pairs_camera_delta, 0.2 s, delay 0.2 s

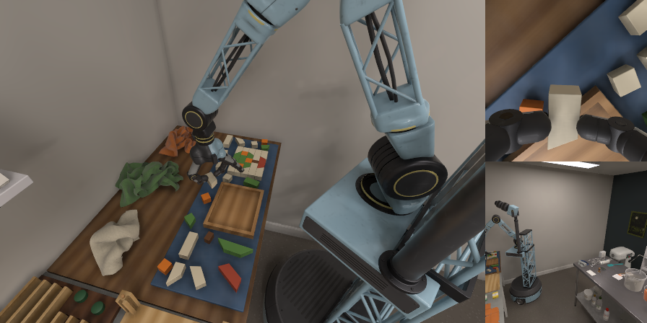R -117 59 837, 2 73 69, 85 -38 38, 22, tips 0 -25 158, 30 114 166, 0 19 160, -30 113 166. Camera 687, 3 -76 -65

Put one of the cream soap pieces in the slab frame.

position x=+40 y=+35 z=-39 rotation rx=+1.2 ry=-31.6 rz=-27.8 grip=-15 thumb thumb_x=+0 thumb_y=+3 thumb_z=-1 index index_x=+0 index_y=-4 index_z=+2 middle middle_x=+0 middle_y=-3 middle_z=-1 ring ring_x=+0 ring_y=-8 ring_z=+5
